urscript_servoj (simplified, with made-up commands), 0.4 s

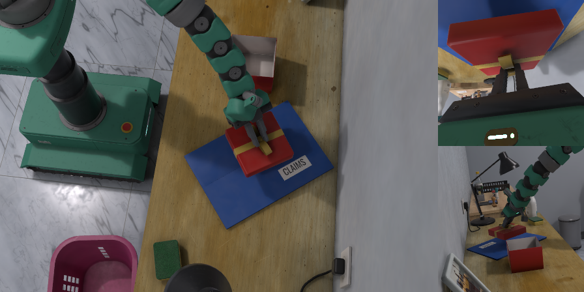R joints 41 19 -22 17 -28 8 79, 725 -307 114, 40 -51 -76, 78 63 -1, 17. Torso joints 332. Camera 714 -804 1333, -7 36 -93, 99 12 -3
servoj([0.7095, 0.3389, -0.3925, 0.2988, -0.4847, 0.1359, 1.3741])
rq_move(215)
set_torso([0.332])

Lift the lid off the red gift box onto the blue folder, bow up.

servoj([0.8560, 0.3763, -0.4462, 0.2747, -0.5936, 0.1101, 1.3856])
rq_move(225)
